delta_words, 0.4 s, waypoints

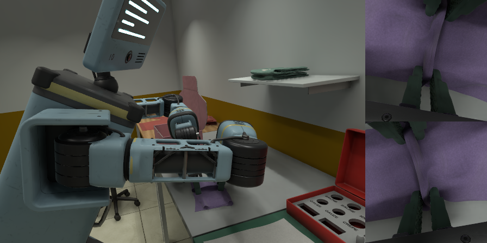R 97 450 778, -21 98 -1, -9 -1 100, 13. L 12 451 769, 11 99 0, 9 -1 -100, 13. Base. Camera 466, -2 24 97, 100 10 0

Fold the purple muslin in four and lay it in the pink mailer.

R down 4 near 1 close 6 L down 5 away 1 tipaway 0 close 6 B500500500
